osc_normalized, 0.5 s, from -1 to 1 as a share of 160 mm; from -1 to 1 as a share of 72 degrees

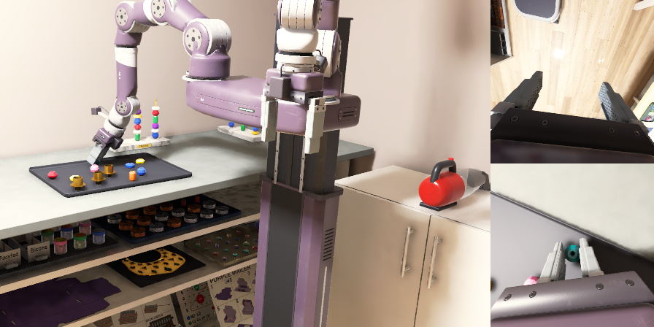R 165 -617 25, 26 -46 -85, -87 -49 0, 27. L 324 364 309, 0 0 -100, 0 100 0, 94. Base. Camera 1077 1025 534, -67 -69 -26, -72 69 5

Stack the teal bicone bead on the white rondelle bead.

[-0.302, -0.114, 0.396, 0.000, 0.001, -0.084, 0.65, 0.002, 0.001, -0.001, 0.000, 0.000, 0.000, -1.00, 0.000, 0.000, 0.000]
